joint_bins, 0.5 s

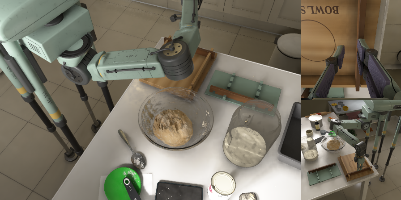R joints -15 106 -90 106 105 -86 112, 401 453 77, 0 1 -100, -14 99 1, 24. Torso joints 599. Base. Camera 854 -354 912, -39 44 -81, 80 60 -6

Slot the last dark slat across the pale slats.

163 132 143 127 136 116 94 52 128 128 128 128
